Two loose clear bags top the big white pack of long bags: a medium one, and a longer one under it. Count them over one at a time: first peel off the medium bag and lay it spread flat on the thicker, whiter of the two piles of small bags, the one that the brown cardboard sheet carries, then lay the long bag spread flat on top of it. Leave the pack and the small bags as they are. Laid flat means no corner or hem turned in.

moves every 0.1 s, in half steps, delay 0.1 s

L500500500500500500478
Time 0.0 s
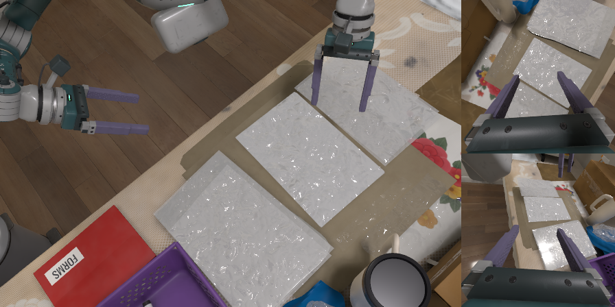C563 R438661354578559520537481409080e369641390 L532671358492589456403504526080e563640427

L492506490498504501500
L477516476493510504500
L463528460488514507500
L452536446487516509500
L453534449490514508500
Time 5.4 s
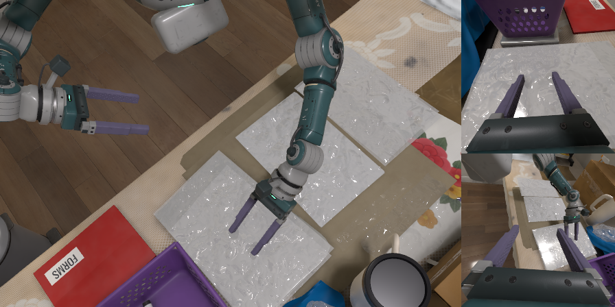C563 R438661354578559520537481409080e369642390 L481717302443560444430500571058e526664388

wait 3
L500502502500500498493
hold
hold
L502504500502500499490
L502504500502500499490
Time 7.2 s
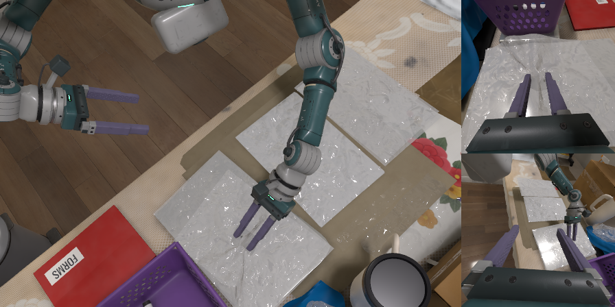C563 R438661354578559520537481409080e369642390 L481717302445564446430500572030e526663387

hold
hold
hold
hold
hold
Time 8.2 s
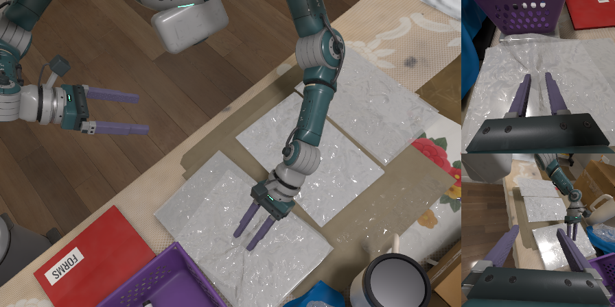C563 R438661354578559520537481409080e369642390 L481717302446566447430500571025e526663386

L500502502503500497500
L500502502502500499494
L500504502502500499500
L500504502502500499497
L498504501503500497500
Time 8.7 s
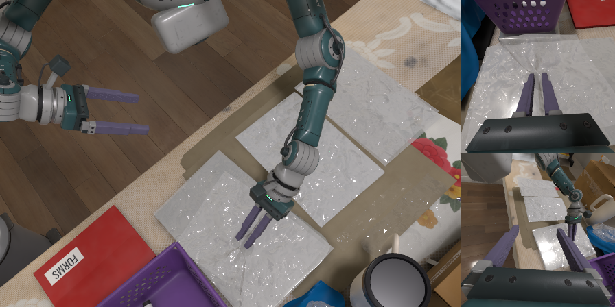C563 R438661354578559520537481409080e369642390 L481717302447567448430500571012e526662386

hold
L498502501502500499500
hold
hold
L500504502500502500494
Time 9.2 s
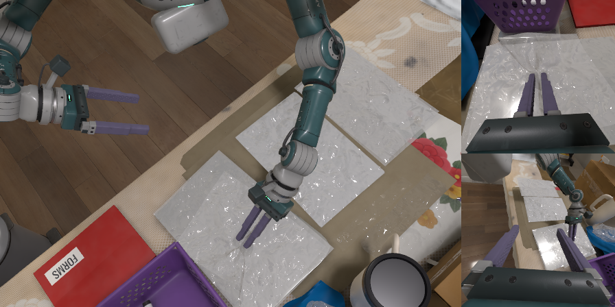C563 R438661354578559520537481409080e369642390 L481717302448568448430500571012e526662385

L500504502500502500494
L500502502502500500494
hold
L500502502500500498495
hold
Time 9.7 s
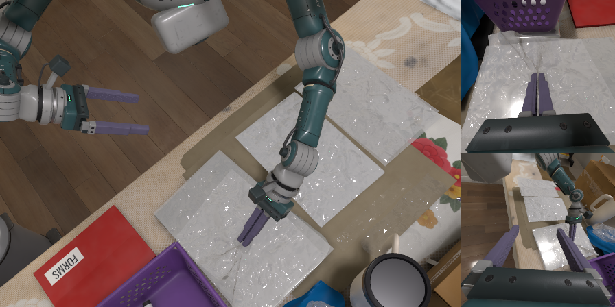C563 R438661354578559520537481409080e369642390 L481717302448568449430500571003e526662385

hold
hold
hold
hold
hold
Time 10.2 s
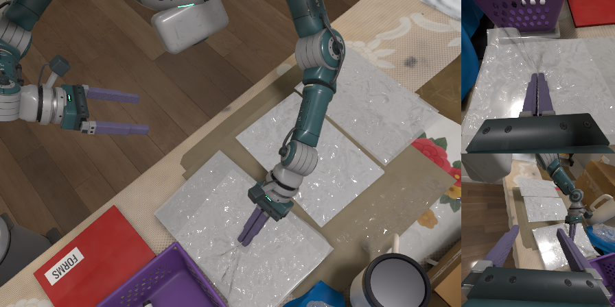C563 R438661354578559520537481409080e369642390 L481717302448568449430501571002e526662385

hold
hold
L500486500
L500466500
L498446500
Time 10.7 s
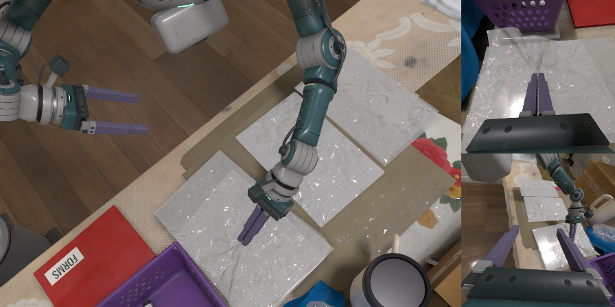C563 R438661354578559520537481409080e369642390 L481714303448569449430501571002e527661386

L500432500
L502420500
L505412505
L515412522500502502500
L530424543500504502500
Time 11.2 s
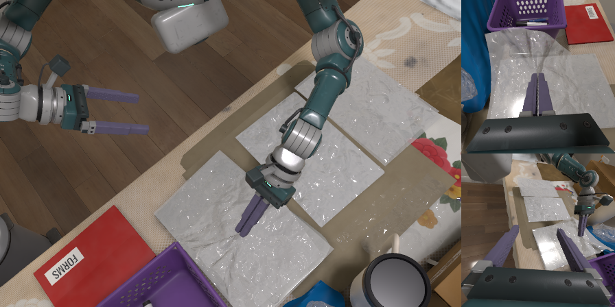C563 R438661354578559520537481409080e369642390 L483693304448568448430501571002e536656386

L545452565
L553476577501504502500
L557492583501504502500
L559498583501504502500
L559502585500504502500
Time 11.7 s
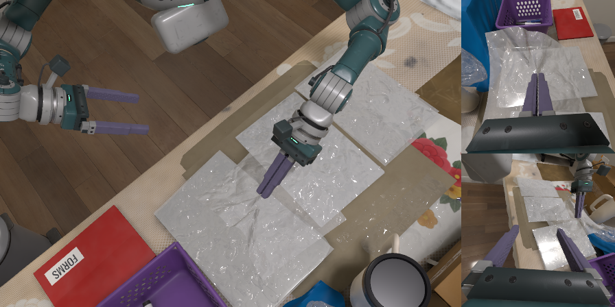C563 R438661354578559520537481409080e369642390 L497686323446568450432500573002e555649403

L555502582500504500500e557432576
L545502567502504500500e543424556
L533500550501504502500e531410531
L527500540500504502500e522390510
L525500539500504500500e510386494
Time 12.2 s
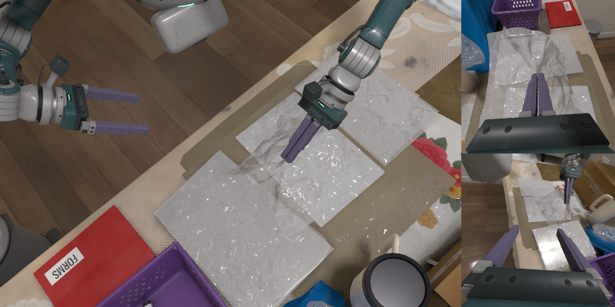C563 R438661354578559520537481409080e369641390 L507686340444567452434499575002e566627415

L531502541
L536508546
L540510547
L537526549500502502500
L533554550
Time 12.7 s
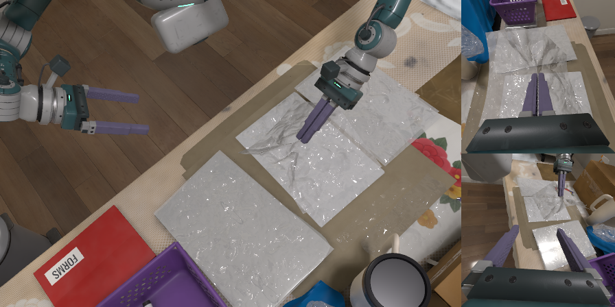C563 R438661354578559520537481409080e369641390 L517689351444567452435500576002e566613420

L525576539500504500500
L513588524
L504584509
L501574504
L501560504
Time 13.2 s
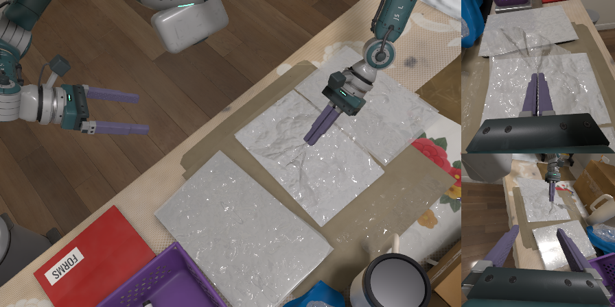C563 R438661354578559520537481409080e369641390 L520709356442567453436499577002e566625417

L501546502
L501530502
L500514500500500500500
hold
hold
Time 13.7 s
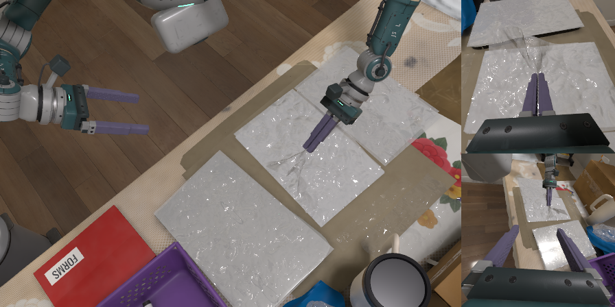C563 R438661354578559520537481409080e369641390 L520716357443567453436499577002e565630414

hold
hold
hold
L500498500
hold
hold
L498500500
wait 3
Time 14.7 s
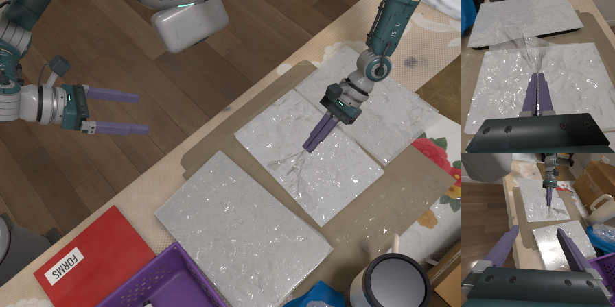C563 R438661354578559520537481409080e369641390 L520715356443567453436499577002e565629414

L500502500
L500506500
L500510500
L500510500
L500508500
L500506500
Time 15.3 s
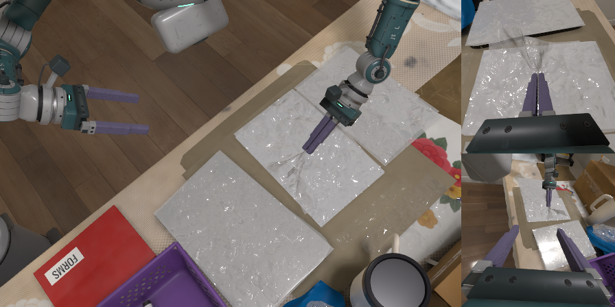C563 R438661354578559520537481409080e369641390 L520717356443567453436499577002e565631414

L500506500
hold
L500504500
L502506500
hold
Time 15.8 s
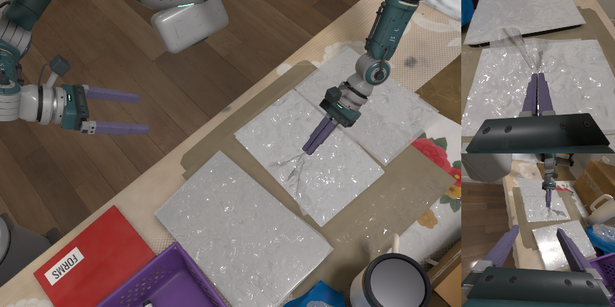C563 R438661354578559520537481409080e369641390 L520719356443567453436499577002e565632413

L500506502
L500506502
L500500500
hold
hold
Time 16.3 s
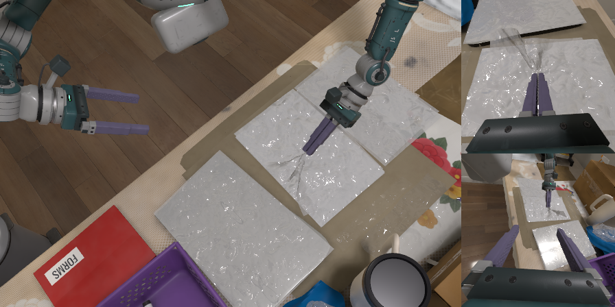C563 R438661354578559520537481409080e369641390 L520719356443567453436499577002e565632413

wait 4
L500502502500500500510
hold
L500502502500500502521
hold
L500502500498500501524
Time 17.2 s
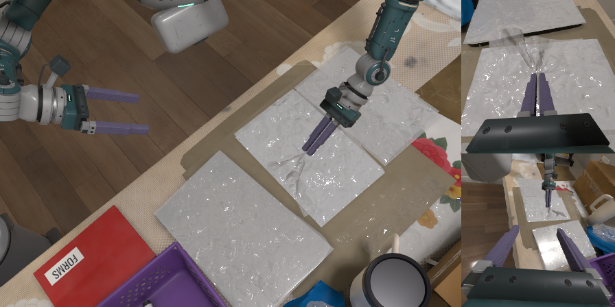C563 R438661354578559520537481409080e369641390 L520719357442566452436499577014e564632413

L500502500498500501500
L500502500498500501518
L500502500498500501500
L500502500500500502514
L500502500500500502500
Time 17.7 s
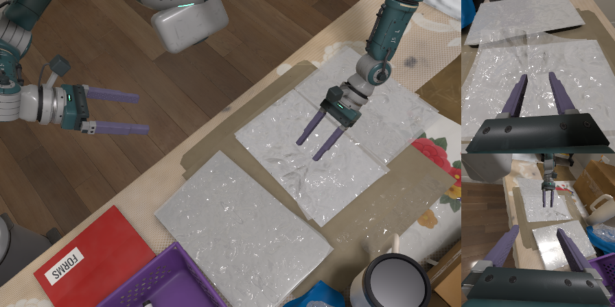C563 R438661354578559520537481409080e369641390 L520719357441564451436500577049e564633413

L500502500500500502514
L502502500498500501500
hold
hold
hold
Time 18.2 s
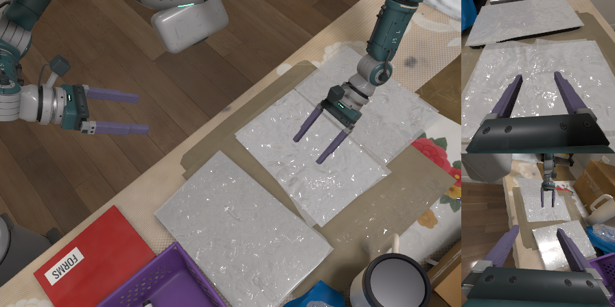C563 R438661354578559520537481409080e369641390 L520719357439562450437500577067e564633414

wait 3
L500480500
L500454498500498500500
L494430490
L484424481500498502490
L468442463500498502500
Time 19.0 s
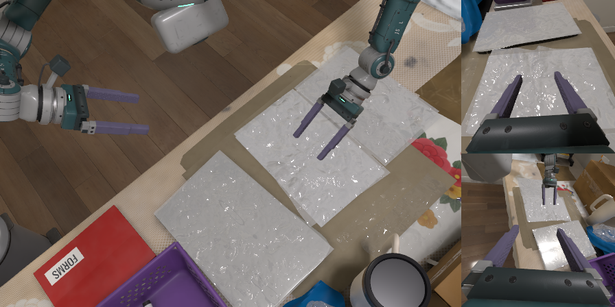C563 R438661354578559520537481409080e369641390 L519708355440563450436500577068e566625417

L453466449500496502500
L446482437
L445492434500496502500
L445498432
L441498431500496500500
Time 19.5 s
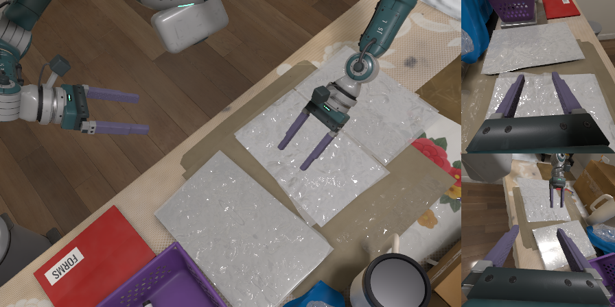C563 R438661354578559520537481409080e369641390 L508702343441562448434499575058e565629412

L441498431500496500500
L440496427498496500500
L437500424498496500500
L434502419498494500500
L432506419
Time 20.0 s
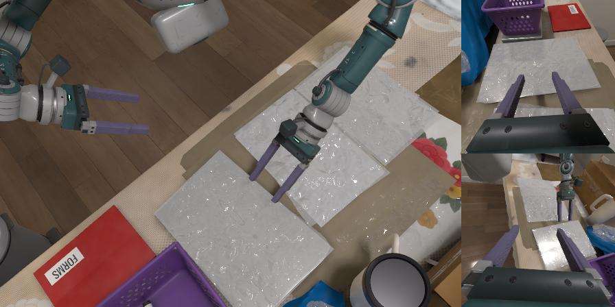C563 R438661354578559520537481409080e369641390 L490701322442561446432500573058e551629384

L442518429500496500500
L455538449500494502500
L474550471
L490550489
L502538499
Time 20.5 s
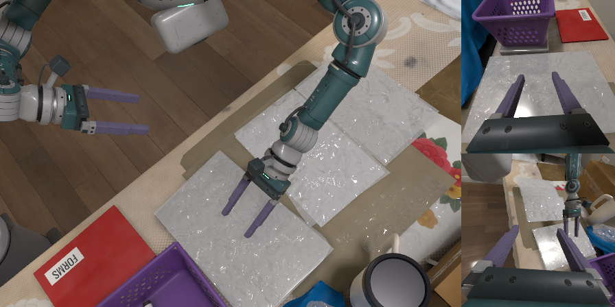C563 R438661354578559520537481409080e369641390 L478709308443560444429500571058e538640377

hold
hold
hold
hold
L500502500
L500506502
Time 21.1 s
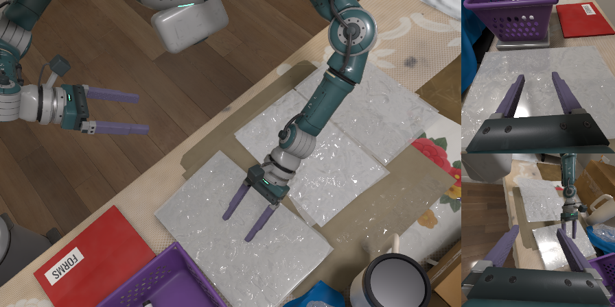C563 R438661354578559520537481409080e369641390 L478712308443560443429500571058e538642378

L500508502
L500510502
L500510502
L500510500
L500508500
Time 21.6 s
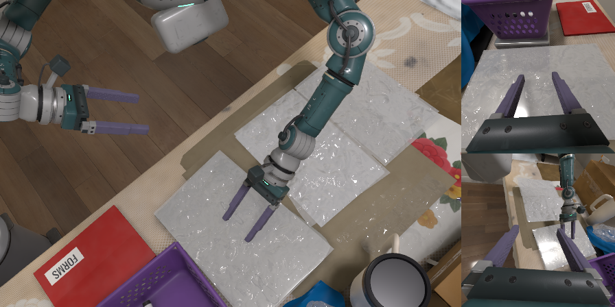C563 R438661354578559520537481409080e369641390 L478714309443560443429500570058e538644379

L500508502
L500508502
L500508500
L500506500
L498504500
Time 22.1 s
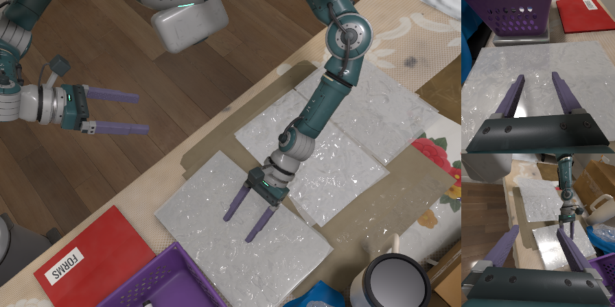C563 R438661354578559520537481409080e369641390 L478717309443560443429500571058e537647380

L500504500
L500506500
L500508502
L500500500
hold
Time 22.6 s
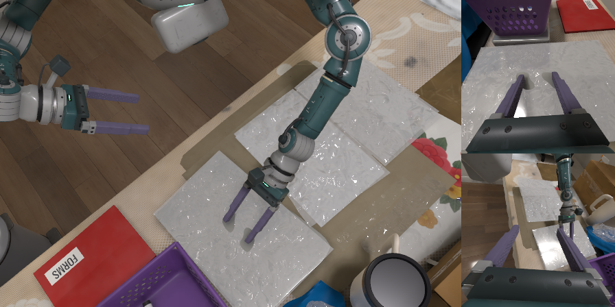C563 R438661354578559520537481409080e369641390 L478717309443560443429500571058e537648380

hold
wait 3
L500502502
L500504502500500498494
hold
L500502500502500499500
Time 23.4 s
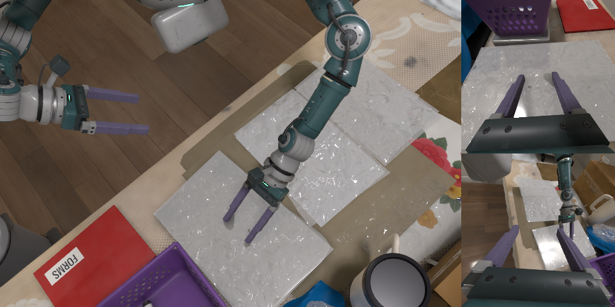C563 R438661354578559520537481409080e369641390 L478717309444560443429500570057e536647380

L500502500502500499490
hold
L500504502502500499500
L500504502503500497490
L500504502503500497490
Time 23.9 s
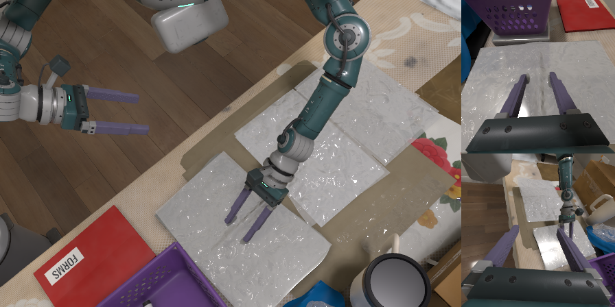C563 R438661354578559520537481409080e369641390 L478717309444562444429500570043e536645378

hold
L500504502502500499500
L500504502503500497495
hold
L500502502502500499490
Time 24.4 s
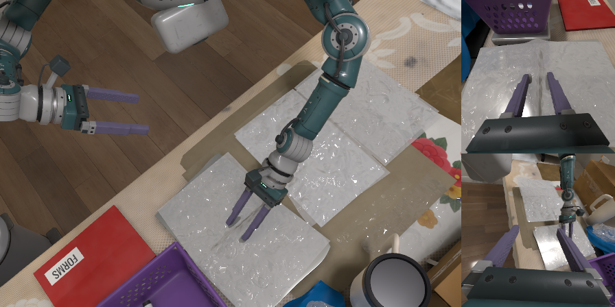C563 R438661354578559520537481409080e369641390 L478717309446564445429500570038e535643377

L500504502502500499490
L500504502503502497490
L500502502502502499503
L500502502500500498500
hold
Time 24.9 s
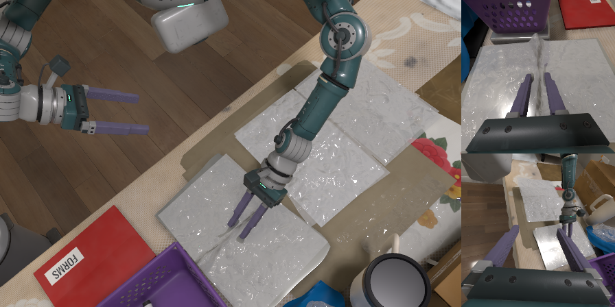C563 R438661354578559520537481409080e369641390 L478717309446565446429500571026e534642376

hold
hold
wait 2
L500504502502500500494
L500504502502500499500
hold
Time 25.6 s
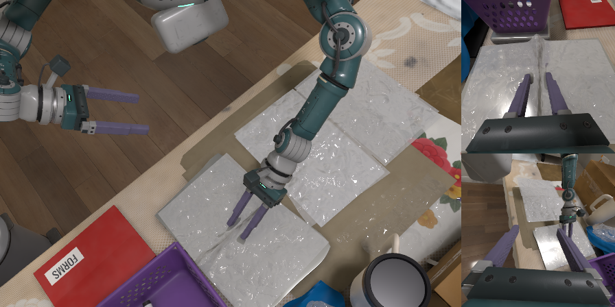C563 R438661354578559520537481409080e369641390 L478717309447565446429500570031e534641375

L500504502503500497490
hold
L500504502502500499490
L500502502502500499500
L500504500503500497500
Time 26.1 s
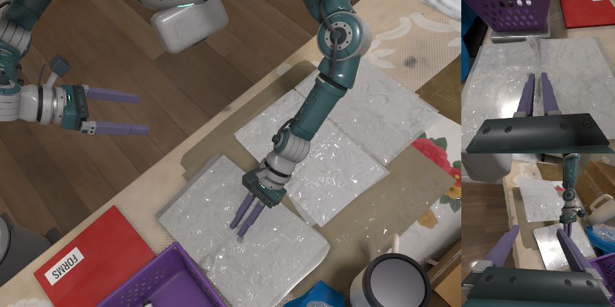C563 R438661354578559520537481409080e369641390 L478717309448567447429500570012e533640374

L500504500503500497500
hold
L500502502502502499500
hold
L500504502500500498494
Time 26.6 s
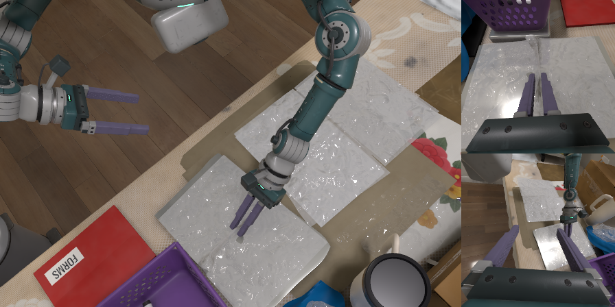C563 R438661354578559520537481409080e369641390 L478717309448568448429500571012e532639373

L500504502500500500494
L500502502500500500494
hold
hold
L500504500502500500495
